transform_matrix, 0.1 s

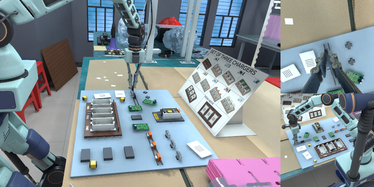R 523 310 62, 0 0 -100, 100 -3 0, 8. Base. Camera 290 -722 489, 24 88 -41, 97 -23 8
matrix: 0.034 0.999 0.003 0.523 0.999 -0.034 -0.002 0.310 -0.002 0.003 -1.000 0.062; gripper: 0.008
base: 0.000 0.000 0.000

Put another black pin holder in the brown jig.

matrix: 0.033 0.999 0.001 0.492 0.999 -0.033 -0.002 0.286 -0.002 0.001 -1.000 0.090; gripper: 0.005
